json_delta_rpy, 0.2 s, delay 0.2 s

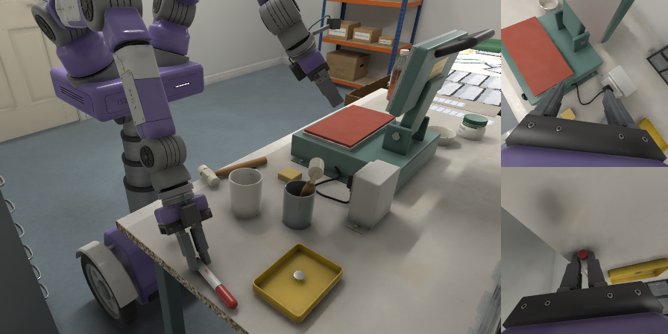R 632 -262 20, 52 -10 -85, 19 98 0, 16. L 636 163 257, 40 44 -80, 74 -68 0, 72. Camera 1049 -575 534, -58 64 -50, 74 68 1

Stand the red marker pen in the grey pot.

{"right": {"position": {"x": 0.2, "y": 0.6, "z": 15.4}, "rotation": {"roll": 0.2, "pitch": 0.0, "yaw": -0.3}, "grip": 0.00}}
